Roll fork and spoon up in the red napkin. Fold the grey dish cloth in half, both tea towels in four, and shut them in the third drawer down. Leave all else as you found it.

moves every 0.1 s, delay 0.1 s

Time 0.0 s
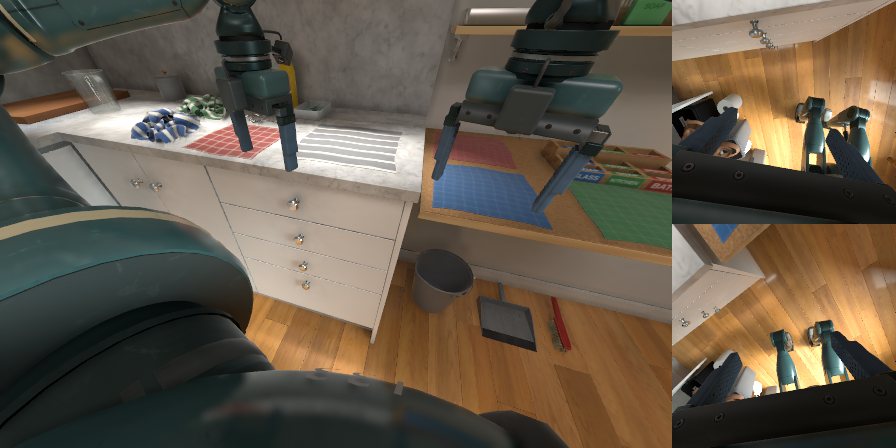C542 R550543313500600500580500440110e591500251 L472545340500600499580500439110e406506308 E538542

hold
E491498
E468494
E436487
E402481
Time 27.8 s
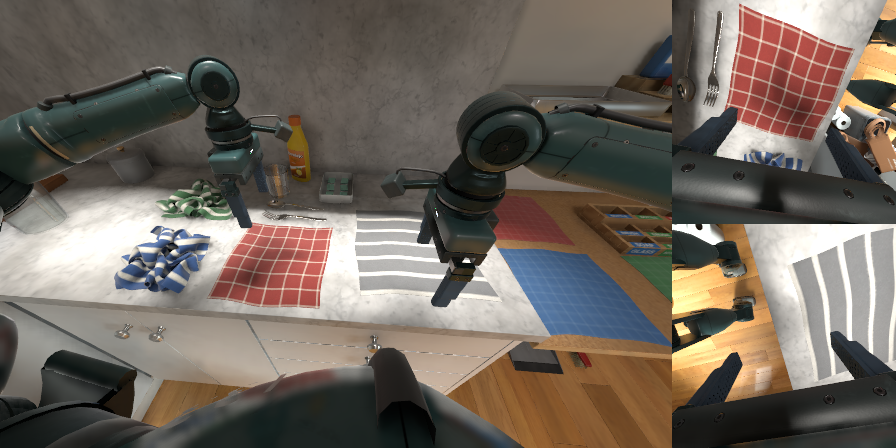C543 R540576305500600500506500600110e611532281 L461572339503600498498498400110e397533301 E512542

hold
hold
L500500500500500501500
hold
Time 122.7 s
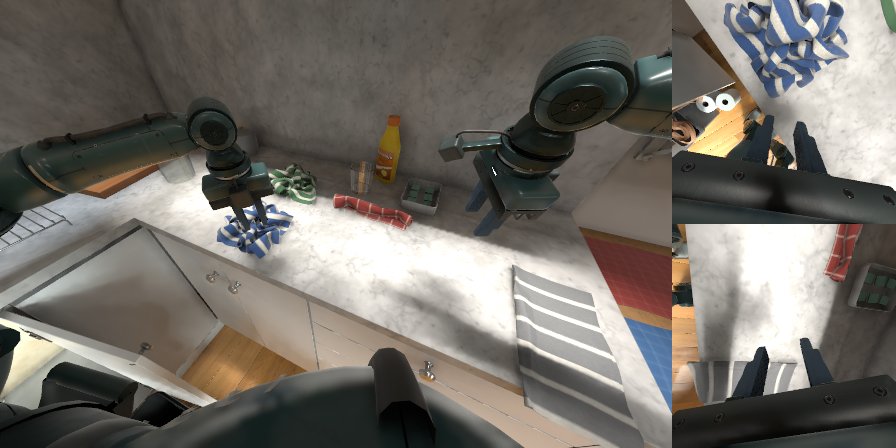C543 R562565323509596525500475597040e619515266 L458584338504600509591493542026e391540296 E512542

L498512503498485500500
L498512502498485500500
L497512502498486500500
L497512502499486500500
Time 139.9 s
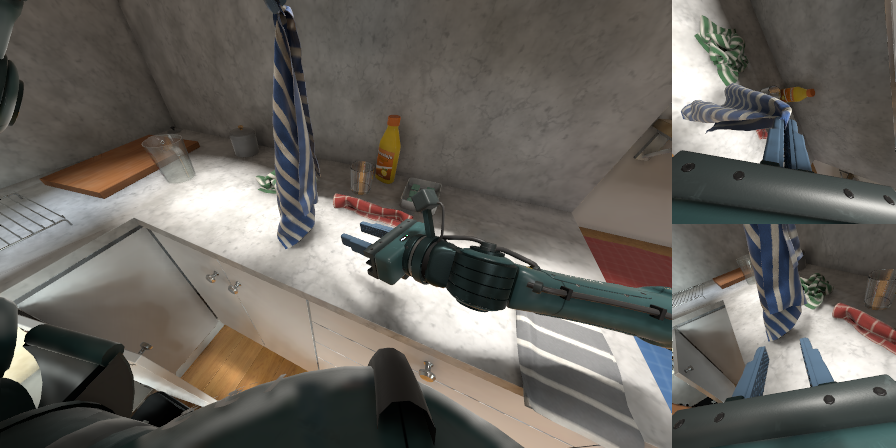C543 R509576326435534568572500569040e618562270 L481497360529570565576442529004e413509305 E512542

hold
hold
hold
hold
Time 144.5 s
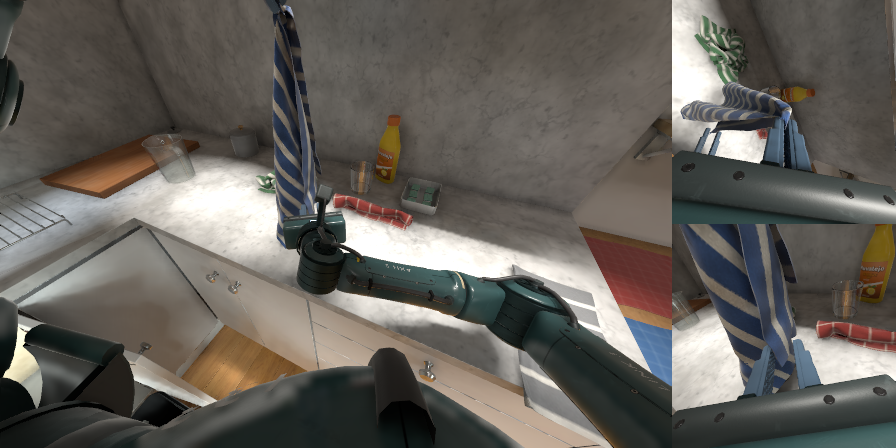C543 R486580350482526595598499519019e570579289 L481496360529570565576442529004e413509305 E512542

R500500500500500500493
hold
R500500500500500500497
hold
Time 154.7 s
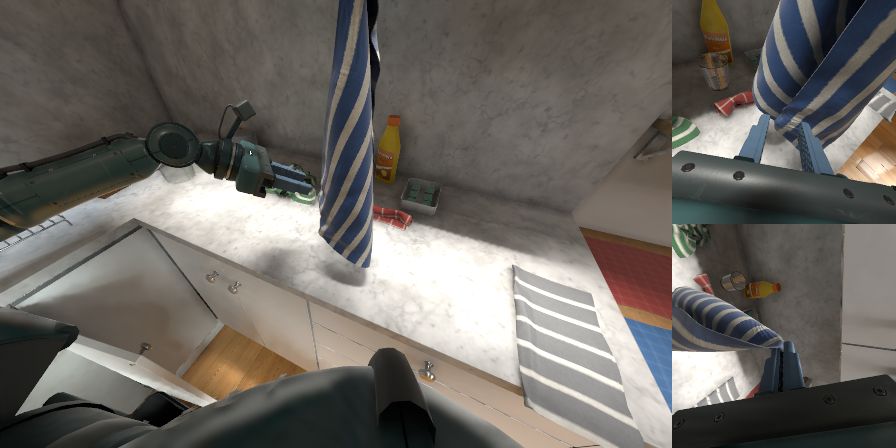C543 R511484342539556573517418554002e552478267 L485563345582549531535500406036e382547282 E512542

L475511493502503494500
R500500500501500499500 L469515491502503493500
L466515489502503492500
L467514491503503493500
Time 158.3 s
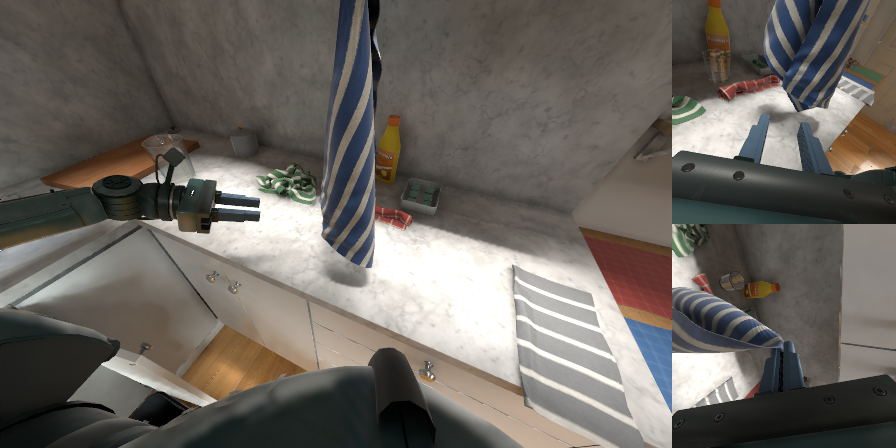C543 R511484342539555574516417554002e552478267 L463573339591531526528500404036e373541261 E512542

hold
R500500500500499500500
R499499499500495500500
R499499498500492500500
R499499497500490500500
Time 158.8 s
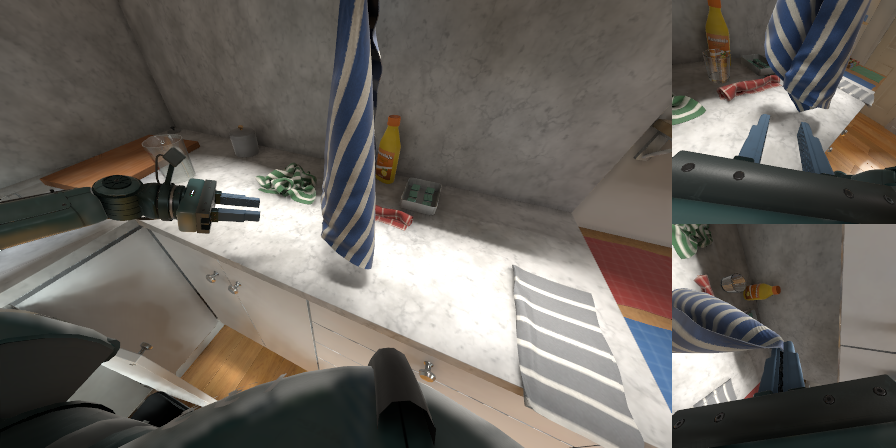C543 R510484341536555575514417554002e554478267 L463573339592531526528500404036e373541261 E512542

R499499497500490500500
R499499497500490500500
R499499497500489500500
R499499497500489500500
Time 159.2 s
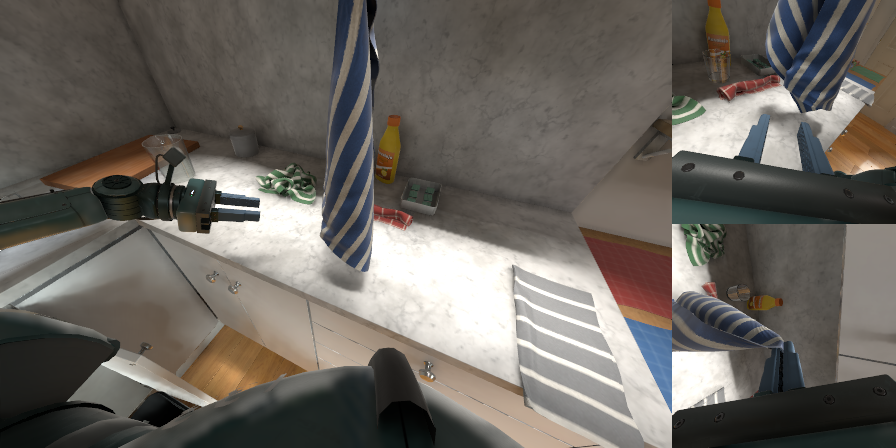C543 R510484340523555580505417556002e563477267 L463573339592531526528500404036e373541261 E512542

R498499497500489500500
R498500497500489500500e517500497
R498500497500489500500
R499499497500489500500
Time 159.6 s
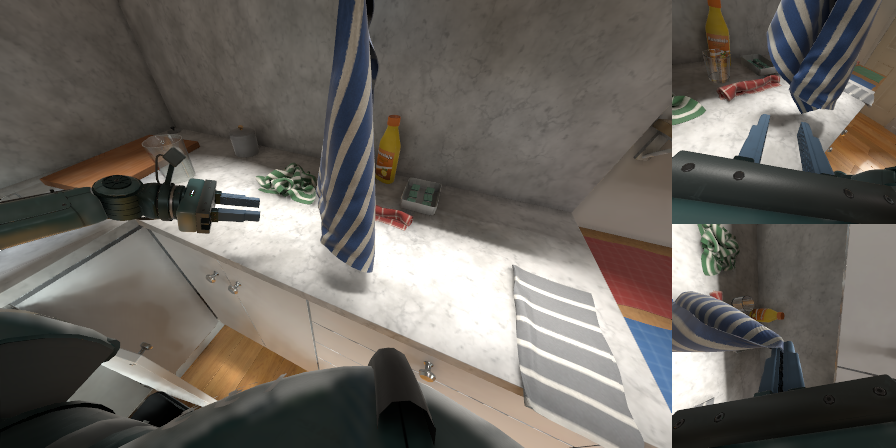C543 R509484339511555582497417556002e569477267 L463573338592531526528500404036e373541261 E512542

R499499497500488500500
R499499497500488500500
R498499496500488500500
R498500497500487500500
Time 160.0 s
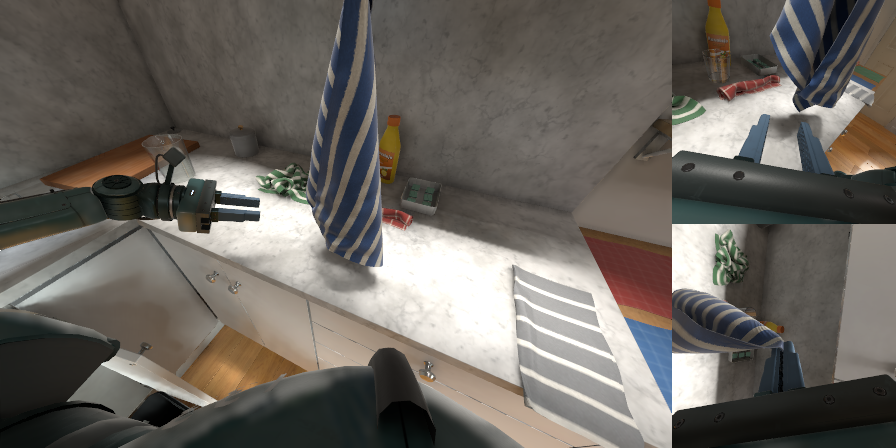C543 R509483337497556583487417555002e576479267 L462573339591531526528500404036e373541261 E512542

R499499497501487500500
R499499497501487500500
R499499497500487500500
R499500497500487500500
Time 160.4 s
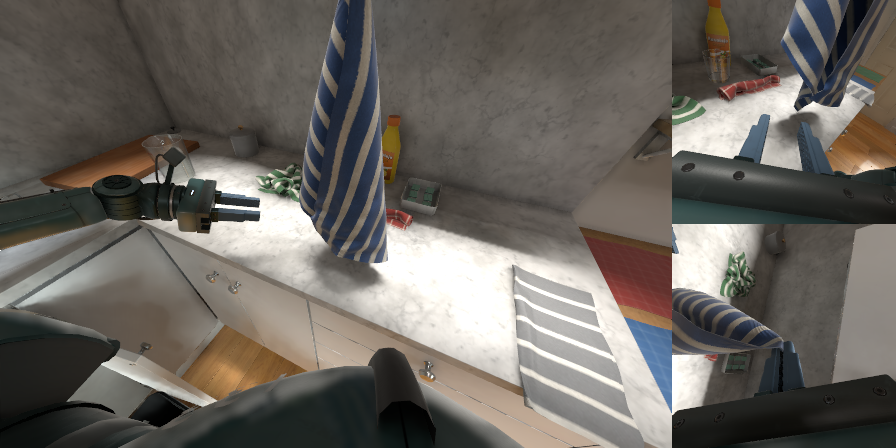C543 R508483336481555581477417551002e583482268 L462573339591531526528500404036e373541261 E512542

R499500497500487499500
R499499498500486499500e513508502
R499499498500486500500
R499499498500487501500
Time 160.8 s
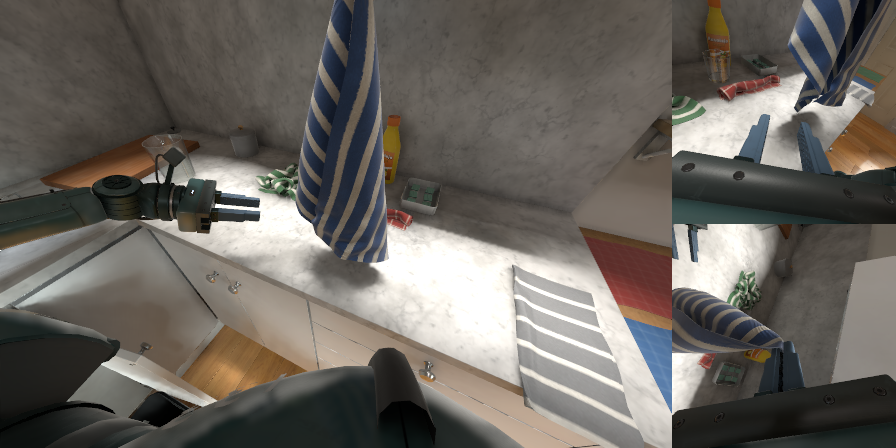C543 R508483335465555576467417546002e589486270 L462573339591531526528500404036e373541261 E512542

R499499498500487500500
R500499498500486500500
R500500497501486500500
R500500497501487500500
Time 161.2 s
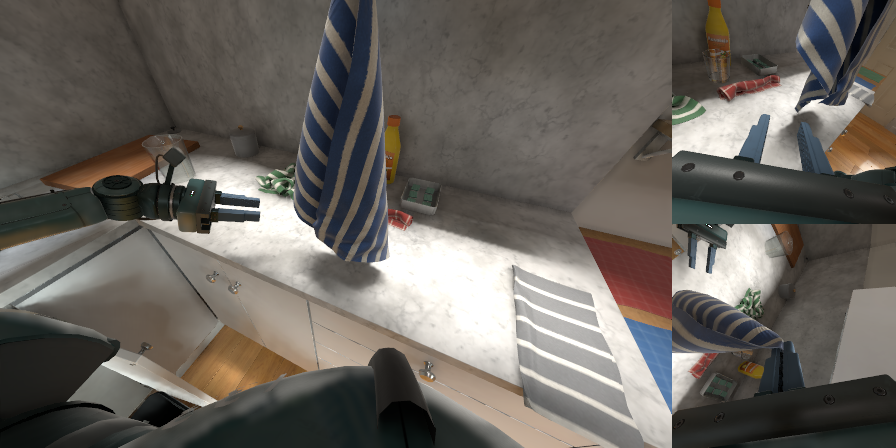C543 R507482334451555567459417538002e594491273 L463573339591531526528500404036e373541261 E512542

R499499497500487500500
R499499498500487500500
R499500498500487499500
R500500498500488500500
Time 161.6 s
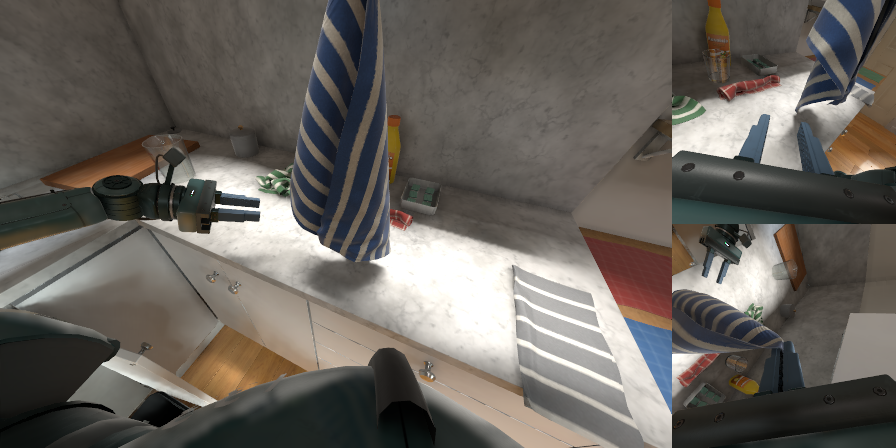C543 R507482333439555557453417529002e596496276 L463573339591531526528500404036e373541261 E512542

R500500497500488500500
R500499497500488500500
R500499497500488500500
R500500498500488500500e498505504
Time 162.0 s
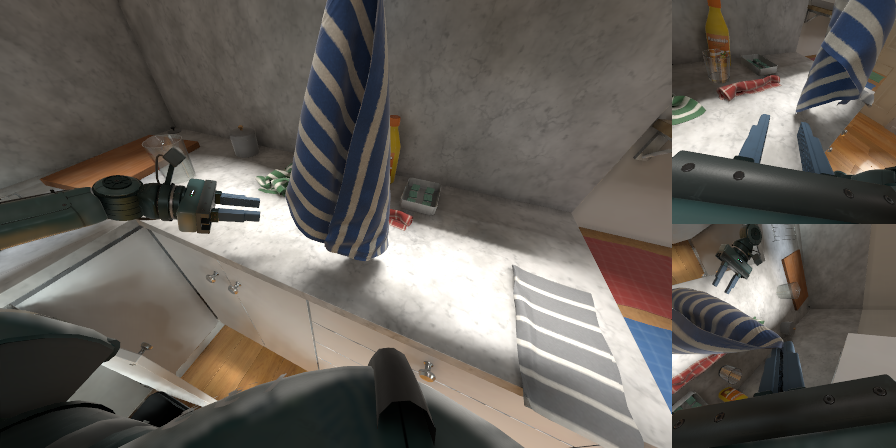C543 R507482332429555545448417521002e596501279 L463573339591531526528500404036e373541261 E512542

R500500498501489500500
R500499498501489500500
R500499498500489499500
R500500498500489499500
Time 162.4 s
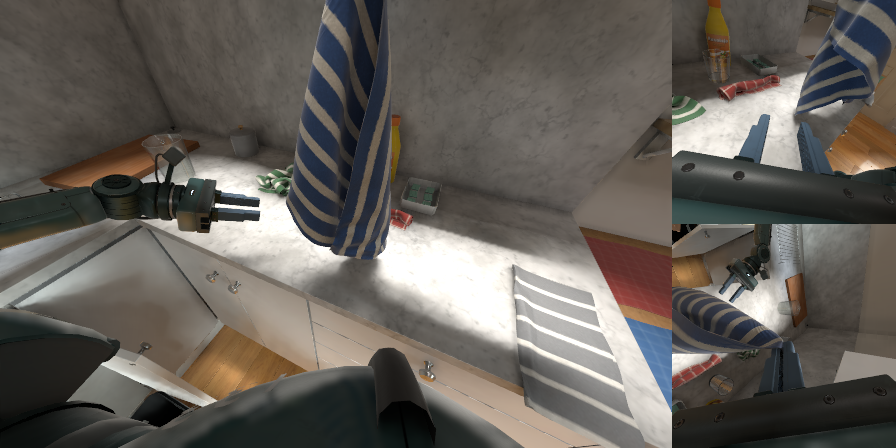C543 R507481331423555533446417511002e595503281 L463572339591531526528500404036e373541261 E512542

R500500498500490500500
R501499497500490500500
R501500497500490500500
R501500498500490500500
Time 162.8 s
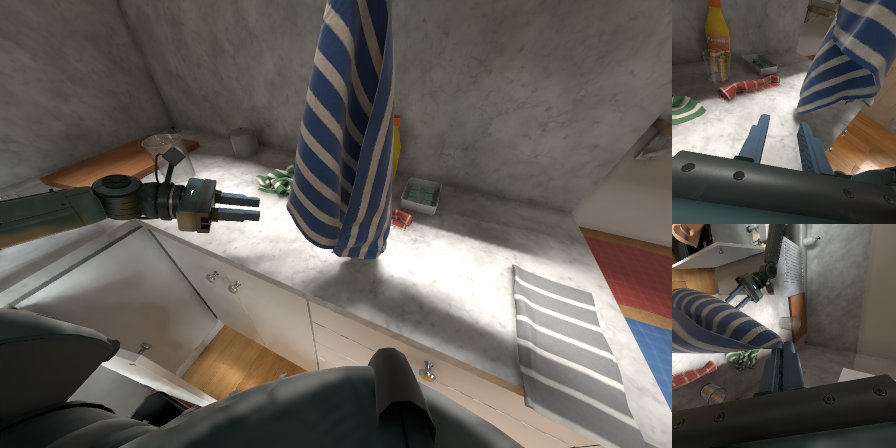C543 R507481330419555520444417503002e592505283 L462573339591531526528500404036e373541261 E512542

R501500499500490500500
hold
hold
R500499499
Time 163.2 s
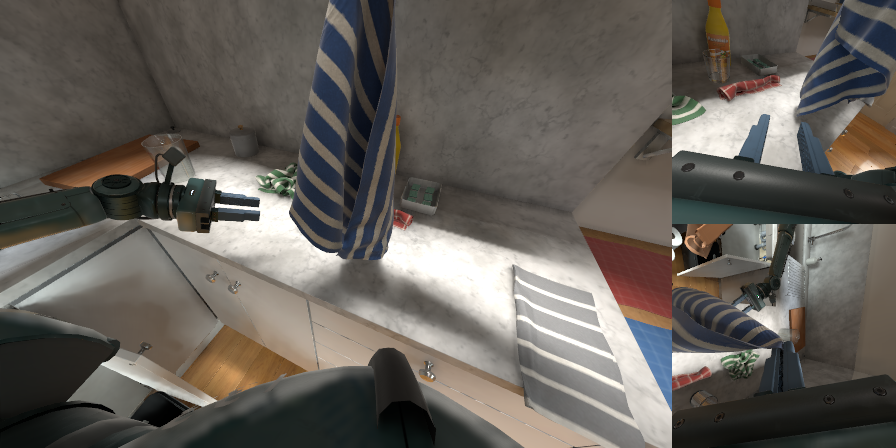C543 R508481329417555511444417497002e589506285 L463573338591531526528500404036e373541261 E512542

hold
hold
hold
hold
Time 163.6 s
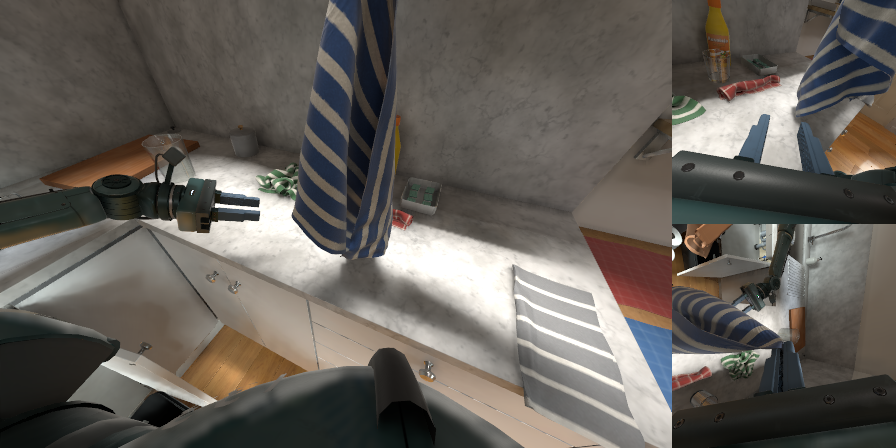C543 R508481329417555512444417497002e589506285 L463573339591531526528500404036e373541261 E512542

hold
hold
hold
hold
hold
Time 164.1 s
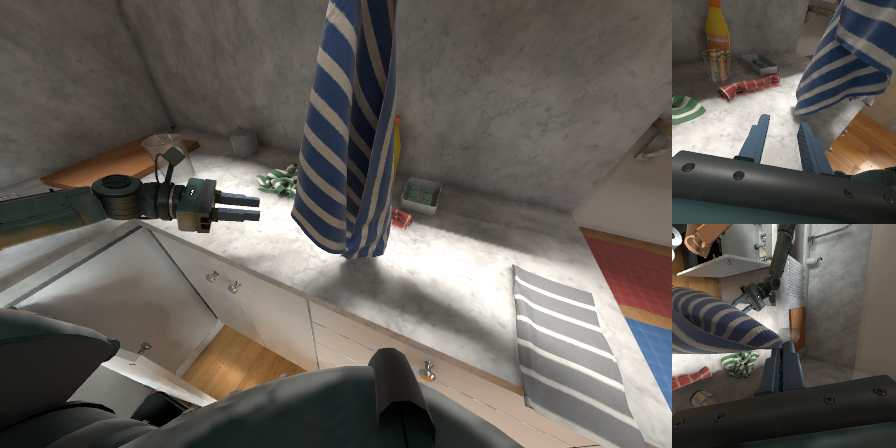C543 R508481329417555512444417497002e589506285 L463573339591531526528500404036e373541261 E512542

hold
hold
hold
hold
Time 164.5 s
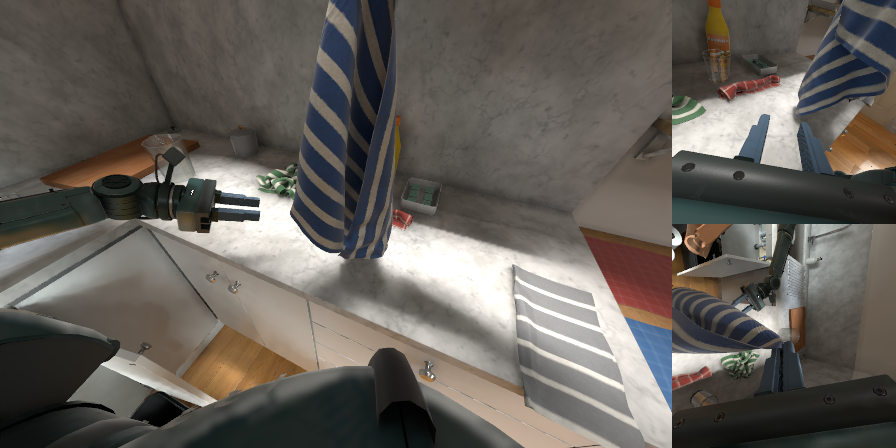C543 R508481329417555512444417497002e589506285 L463573339591531526528500404036e373541261 E512542

hold
hold
hold
hold
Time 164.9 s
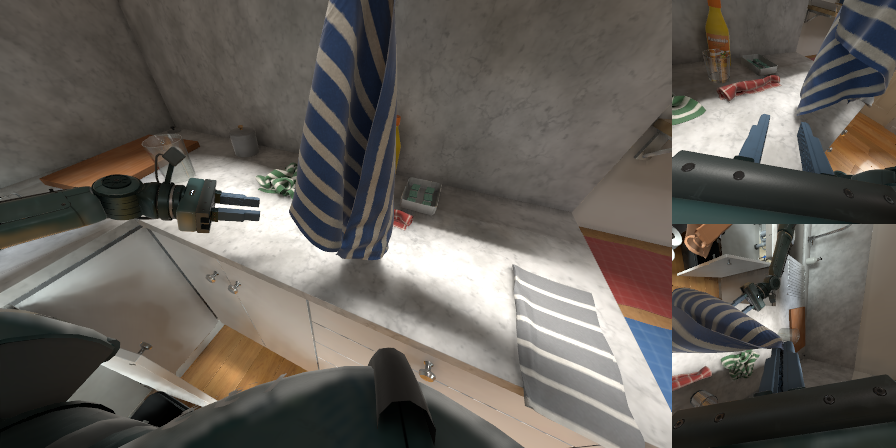C543 R508481329417555512444417497002e589506285 L463573339591531526528500404036e373541261 E512542

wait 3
L504501496500502500503
L509502491500504499500
L513502487501505499500
L515502485501505499500
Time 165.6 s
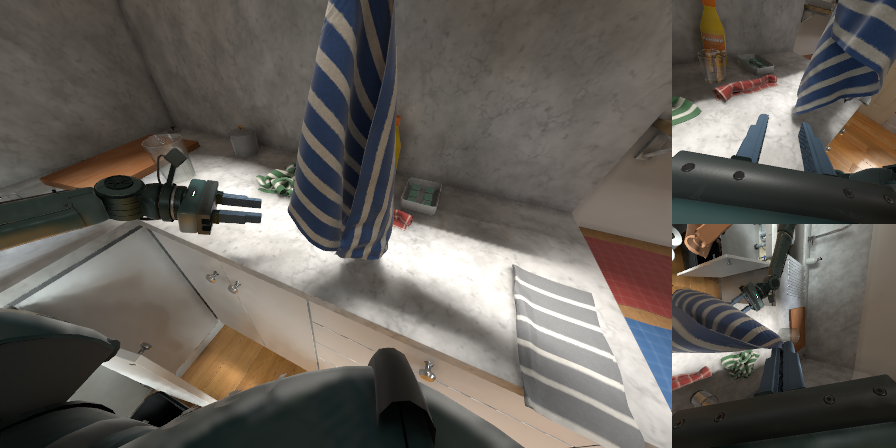C543 R508481329417555512444417497002e589506285 L464573337592530524525500403039e373541262 E512542

R500500500 L518503482500506499500
L521504479500508498500
L523504476500509498500
L523504475500509498500
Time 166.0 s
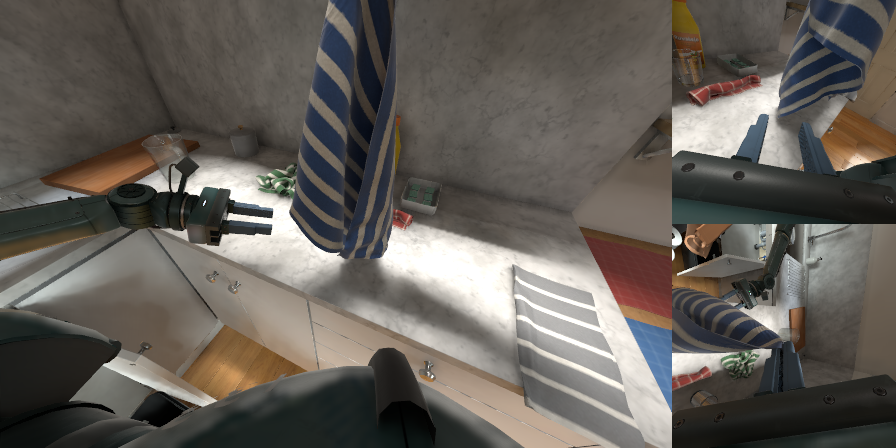C543 R508481329417555512444417497002e589506285 L473574328595528514514500401039e374543264 E512542

L523504476500508499500
L522504478500508499500
L519503481500507499500
L515502483500506499500
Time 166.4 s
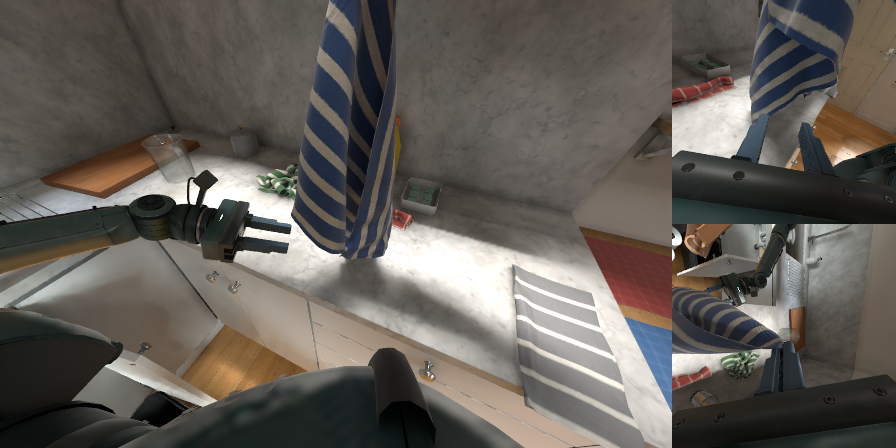C543 R508481329417555512444417497002e589506285 L482576320596526504504500400039e375546267 E512542

L512501486500505499500e503503507
L510501490500504499500e503502507
L506501494
hold
